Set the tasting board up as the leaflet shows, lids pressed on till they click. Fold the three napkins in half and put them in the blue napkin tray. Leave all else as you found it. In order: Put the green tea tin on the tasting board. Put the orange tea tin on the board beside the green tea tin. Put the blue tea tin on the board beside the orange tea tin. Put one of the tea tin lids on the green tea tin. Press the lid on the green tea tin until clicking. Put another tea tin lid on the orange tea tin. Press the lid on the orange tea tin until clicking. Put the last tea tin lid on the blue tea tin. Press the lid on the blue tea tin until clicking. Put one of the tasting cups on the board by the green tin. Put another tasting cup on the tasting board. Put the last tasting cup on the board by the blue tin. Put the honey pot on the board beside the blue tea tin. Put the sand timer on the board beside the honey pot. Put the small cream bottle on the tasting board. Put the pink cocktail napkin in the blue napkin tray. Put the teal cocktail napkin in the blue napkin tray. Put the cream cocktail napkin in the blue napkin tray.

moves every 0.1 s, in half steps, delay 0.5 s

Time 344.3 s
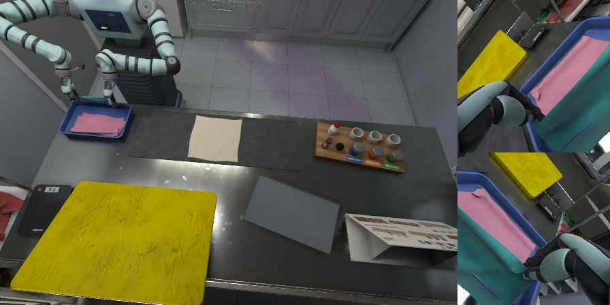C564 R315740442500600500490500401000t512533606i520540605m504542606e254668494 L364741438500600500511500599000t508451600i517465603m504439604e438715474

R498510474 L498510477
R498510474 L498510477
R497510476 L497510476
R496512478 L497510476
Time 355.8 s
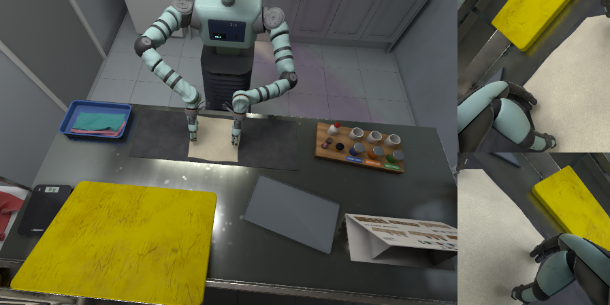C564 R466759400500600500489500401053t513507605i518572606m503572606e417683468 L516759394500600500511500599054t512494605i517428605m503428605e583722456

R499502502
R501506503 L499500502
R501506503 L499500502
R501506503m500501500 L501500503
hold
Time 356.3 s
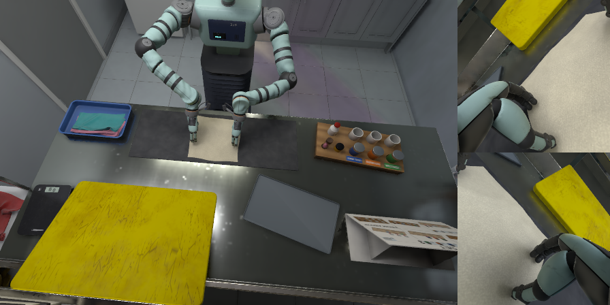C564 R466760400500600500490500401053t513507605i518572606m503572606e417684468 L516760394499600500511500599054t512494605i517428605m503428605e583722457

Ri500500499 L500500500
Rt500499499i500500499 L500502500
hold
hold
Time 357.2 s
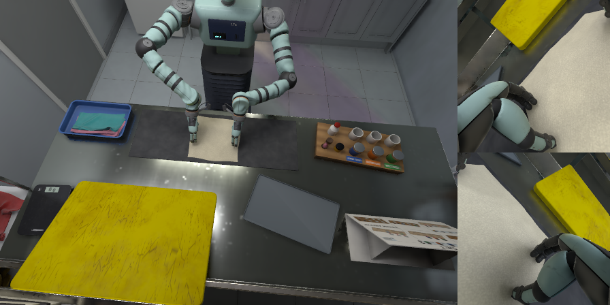C564 R466761400500600499490499401053t513506604i518572605m503572605e417685468 L516761394499600499511501599054t512495605i517428605m504428605e583723457

hold
hold
Rt500506500i500493500m500495500 Lt500494500i500506500m500505500
Rt500511500i500488501m500489501 L500504500t500488500i500512500m500511500
R502504501i500487501m500488501 Lt500488500i500513500m500512500
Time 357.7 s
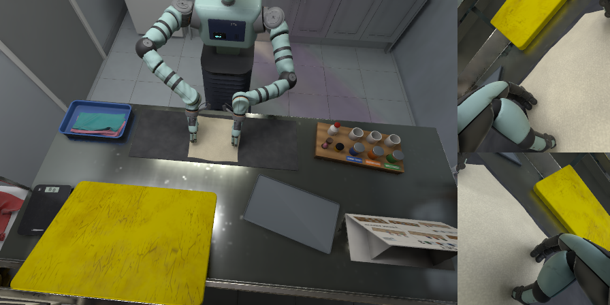C564 R466761400500600499489499401053t513507604i518572605m503573605e417685467 L516761394500600499511501599054t512494604i517428605m503427605e583723457

Rt500498500i500488500m501500500 Lt500488500i500512500m500499500
Rt500504499i500495499m500496499 L501502503t501489500i500510500
Rt501518496i500489497m501490498 Lt501502500i500504500
Rt503529491i499484494m501486497 Lt501495499i500503499m500504500
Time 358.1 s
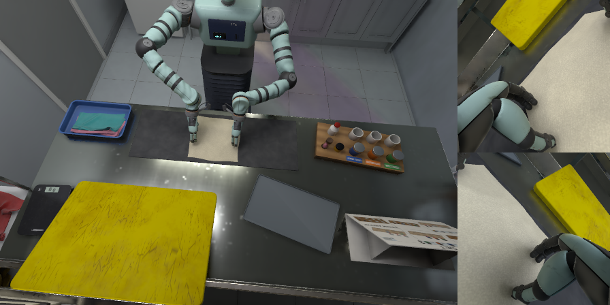C564 R466761400500600500489500401048t513508605i518566605m503572605e417685467 L516761394499600499511501599048t512492605i517433605m503429605e583723457

R499504502t503531489i499483493m500485497 Lt502481496i500510497m500510499
Rt502521491i499487494m500486497 Lt503469490i499517493m500514497
R499502504t502512494i500489496m500490498 L501504503t503469488i499518492m500515497
R501496503500500500500t499486506i501508504m500503503 L501496503t502480491i500513494m500513497
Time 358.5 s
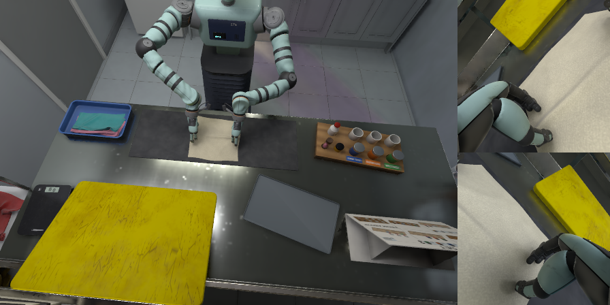C564 R467761400500600499490499401031t513518604i518554604m503569605e417685467 L516761395499600500511500599036t512486605i517446605m503429605e583723457

Rt500487506m500501503 Li501513495m500509499
Rm500500503 Lt504481491i502515494m500506499
Rt500500501i500502501m500501501 Lt504479491i502516494m500504500
Rt501515495i500492497m500497499 Lt504478490i501517493m500504500
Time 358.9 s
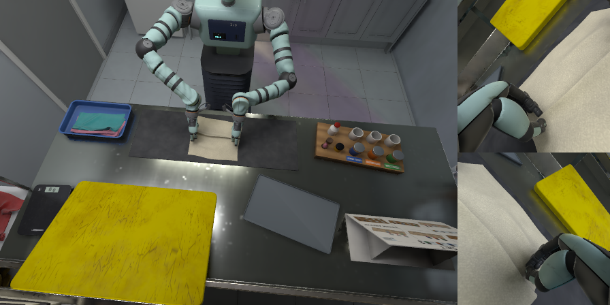C564 R466762400500600500490500401000t513539598i516545602m504553602e417685467 L516761394500600500511500599007t513468601i516456601m503440603e583723457

Rt503526488i499484493m500494497 Lt503477489i499519492m500504500
Rt502520491i500488495 L501498503t501482492i499515494m500502500
Rt500487504i501507503m500500502 Lt501490497i498513496m500499501
Ri501508503m500503503 Lt502493499i499511497m500498502
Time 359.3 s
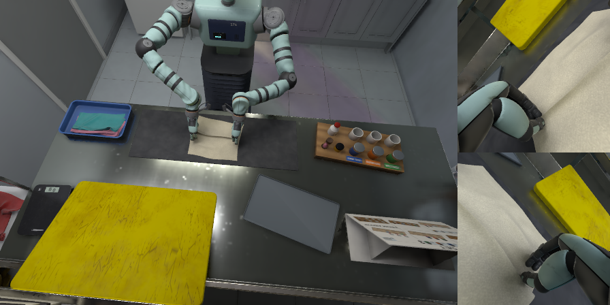C564 R466761400500600500490500401011t513529604i517551605m504554605e417685467 L516761394499600500511500599002t514468602i517457603m503450602e583723457

Ri500509503 Lt502496499i500509497m500497502
Ri500509502 Lt502496499i500507497
Rt500495501m500502501 Lt502497500m500500501
Ri501507501m500502501 Lt502497500i500503499m500500501
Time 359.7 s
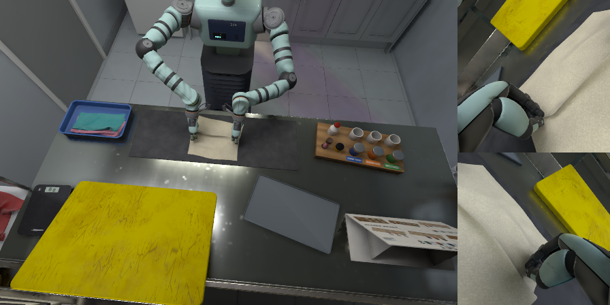C564 R466761400500600500490500401000t512539601i518546603m503550603e417685467 L516760394499600500511500599000t511466602i516457605m503452602e583722457

Rt500495501i501507501 Lt502497500
Rm500503501
hold
R500500500t500490500i500509500m500508500 Lt502498500i501499501
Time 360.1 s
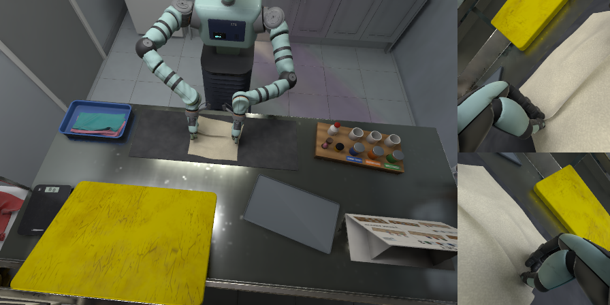C564 R466761400500600500490500401010t513528604i517551605m503552605e417685467 L516760394499600500511500599001t511469604i517462604m503450604e583722457

R499494502t500483500i500516500m500515500
R499488502t500481499i500517499m500517499
R502482501t500490500i500506500m500508500
R502482504497502501500t499500500i500497500m500499500
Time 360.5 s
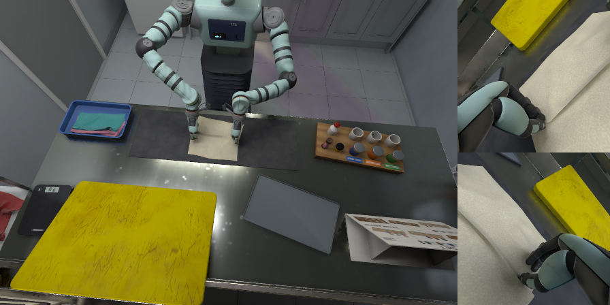C564 R466761400500600500490500401014t513527604i518554605m504552605e417685467 L516760394499600500511500599000t511469604i517463603m503450605e583722457

R502484508t500504500i500494500
R502488511497500501500t500504500
R504492515497500501500t500503500
R506498516496500499500
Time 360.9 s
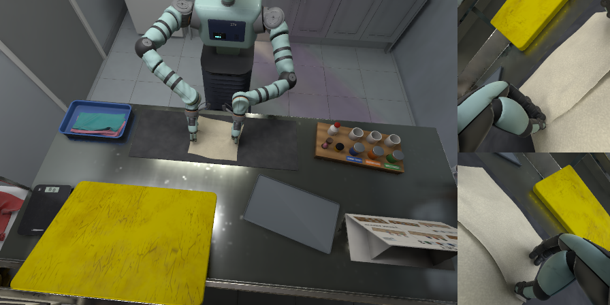C564 R466759400500600500490500401047t513510604i518570605m503568605e417683468 L516760394499600500511500599000t511469604i518463604m503450605e583722457

R504502515496500499500
R501506513497500501500
R500508507
R501510503
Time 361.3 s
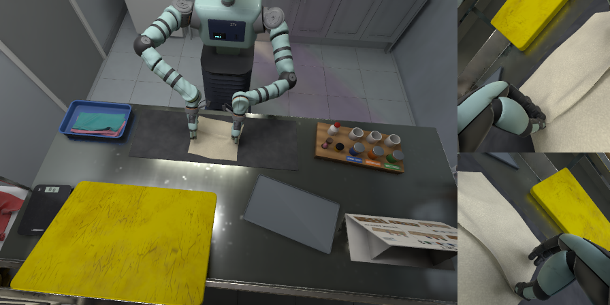C564 R467757402500600497489497401038t513514604i518565605m504564605e416682468 L516760394499600500511500599000t511469604i518463604m503450605e583722457

R502510501
R502508501
R501506503
hold
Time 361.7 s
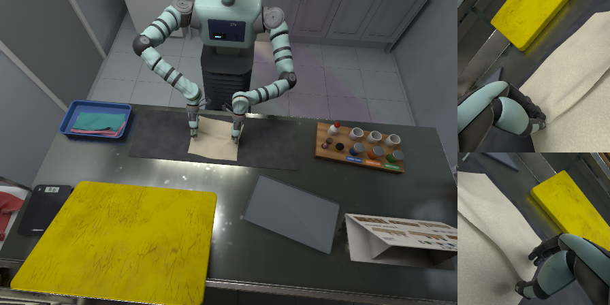C564 R467758404500600495489495401037t513514604i518565605m504564605e415682469 L516760394499600500511500599000t511469604i518463604m503450605e583722457

hold
R502502501
hold
hold
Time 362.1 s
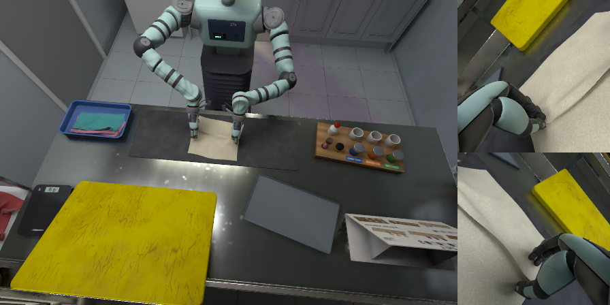C564 R467760404500600495489495401037t513515604i518565605m504564605e415684469 L516760394499600500511500599000t511469604i518463604m503450605e583722457

Rt500504500i500496500m500495500 Lt502495499i499501500m500501500
Lt502490497i499505498m500503499
Ri500496500m500495500 Lt503484494i498509496m500505498
Rt501504500i500496500m500495500 Lt503484493m500505498
Rt501504500i500496500m500495500 Lt504487495
Rt501505500i500496500m500495500 Lt504490496
Ri500496500m500495500
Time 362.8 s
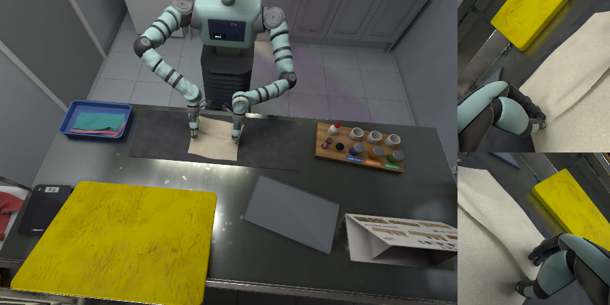C564 R467760404500600495489495401034t512516604i518563605m504562605e415684469 L516760394499600500511500599000t511468604i517463604m503450605e583722457

Rt501506500i500496500m500495500
Rt501502500i500496500m500495500
Ri500496500m500495500
Ri500496500m500495500
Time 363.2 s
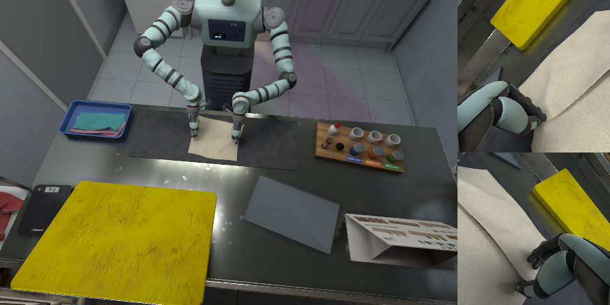C564 R467760404500600496489496401028t512516605i518558605m504556605e415684469 L516761394499600500511500599000t510460602i519465603m503454603e583723457

Ri500496500m500495500
Ri500495500m500495500
Ri500495500m500495500
Ri500495500m500495500
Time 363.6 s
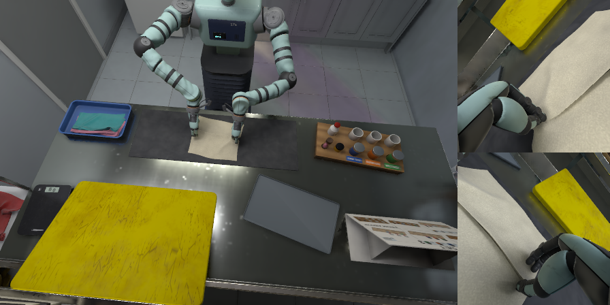C564 R467760404500600496489496401022t512516605i518553605m504550605e415684469 L516761394499600500511500599000t510460602i519465603m503454603e583723457

Ri500495500m500495500
Ri500495500
Ri500494499
Rt501508499i499497499m500498499
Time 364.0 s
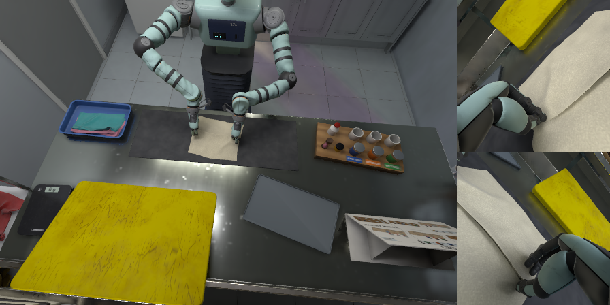C564 R467760404500600496489496401017t512516605i518548605m504544605e415684469 L516761394499600500511500599000t510460602i519465603m503454603e583723457

Rt501515498i499494498m500497498
Rt502521495i499492496m500495497
Rt502521495i499491496m501495497
Rt502516495m501497498
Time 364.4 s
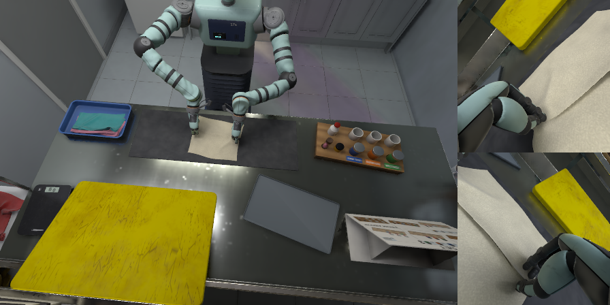C564 R467760404500600495489495401012t512516605i518542606m504538606e415684469 L516761394499600500511500599000t510460602i519465603m503454604e583723457

hold
Rt501516495
hold
hold
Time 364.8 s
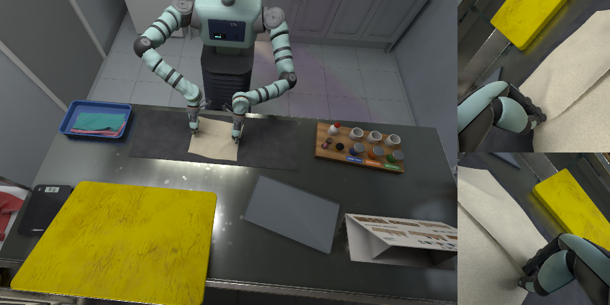C564 R467761404500600495489495401000t512525604i518536603m503535604e415684469 L516761394499600500511500599000t510460602i519465603m503454604e583723457

R499496502499498502500 L501494503
R500490500 L501488503
R502484501 L501484503
R501480503 L501480503
R501478503 L501476503
R501476503 L501476503i498506497
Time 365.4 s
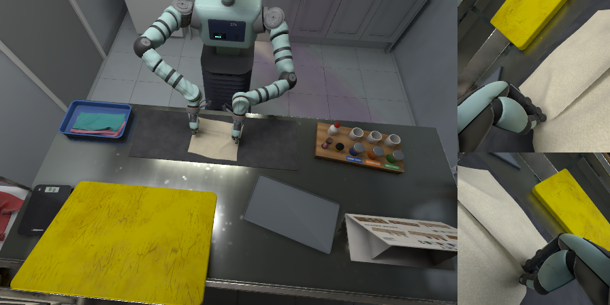C564 R467761404500600495489495401000t513526604i520535603m505536604e415684469 L516761394499600500511500599000t510460601i519465603m503454604e583722457

R499478502503500499500 L501478503
R499486502 Li499503498
L500494500
hold
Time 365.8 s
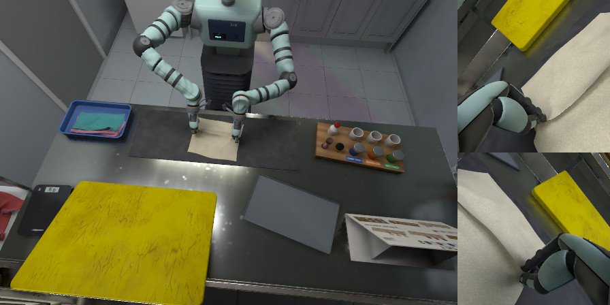C564 R467758404499600495490495401000t513527604i520536603m504536604e415681469 L516757394499600500511500599000t510459601i518466603m503454604e583721456

Lt504494497
Lt503501500i500499500m501500500
Lt502505502i500495502m500497501
Lt501518504i501482505m500488502
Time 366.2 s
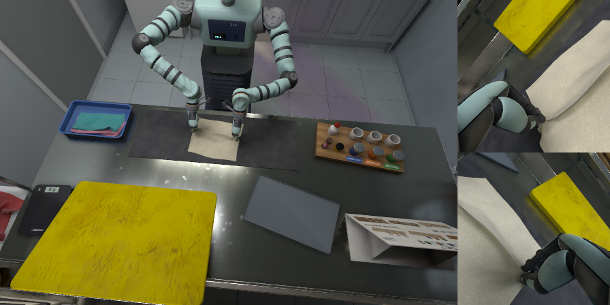C564 R467754404499600496490496401000t513527604i520536603m504536604e414680469 L516754394499600500511500599000t509459601i517465603m503453604e583720456

L499498502t501529503i503471504m500482501
L499500502t502529502i501469502m500481500
L499500502i499481499
L499500502
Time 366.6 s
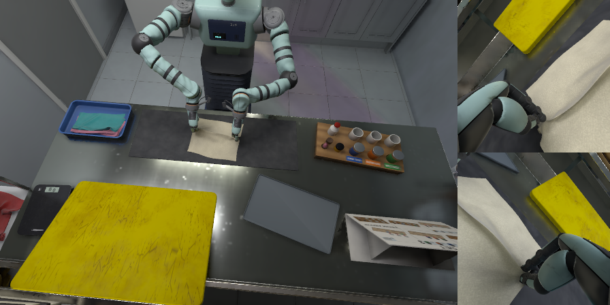C564 R467754404499600496490496401000t513527604i520536603m504536604e414680469 L516754394499600500511500599000t510460601i518464603m503452604e583720456

L499502502i499497499
L499502502t501501500
L497502501i499500499
L497502501
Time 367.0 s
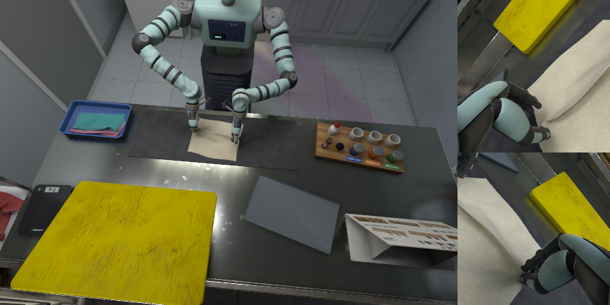C564 R467754404499600496490496401000t513527604i520536603m504536604e414680469 L516755394499600500511500599043t511488604i519433607m503432605e583720456

L498504503
L498504503
L499504502
L500504500
